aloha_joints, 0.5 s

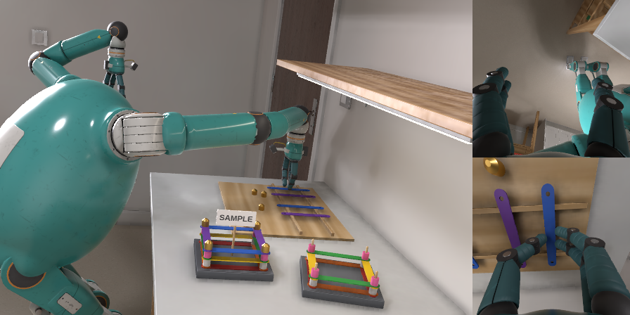R joints 118 33 -76 37 92 -91 -33, 691 -128 39, 0 0 -100, 47 88 0, 12, tips 0 -15 146, 12 14 147, -12 13 147. L joints 138 128 -68 130 -52 115 -48, 264 390 236, 0 -1 -100, 0 -100 1, 126, tips 0 75 145, 12 -74 147, -12 -74 147. Torso joints 353. Base. Camera -450 -1351 537, 58 78 -25, 82 -57 11
[2.407, 2.227, -1.186, 2.276, -0.907, 2.010, -0.846, 1.00, 0.000, 0.075, 0.145, 0.012, -0.074, 0.147, -0.012, -0.074, 0.147, 2.063, 0.582, -1.321, 0.642, 1.604, -1.596, -0.572, 0.09, 0.000, -0.015, 0.146, 0.012, 0.014, 0.147, -0.012, 0.013, 0.147, 0.353, 0.000, 0.000, 0.000]

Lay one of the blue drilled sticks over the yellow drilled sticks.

[2.407, 2.226, -1.185, 2.276, -0.907, 2.010, -0.846, 1.00, 0.000, 0.075, 0.145, 0.012, -0.074, 0.147, -0.012, -0.074, 0.147, 2.055, 0.578, -1.320, 0.636, 1.603, -1.590, -0.572, 0.00, 0.000, -0.007, 0.143, 0.012, 0.006, 0.144, -0.012, 0.006, 0.144, 0.353, 0.000, 0.000, 0.000]
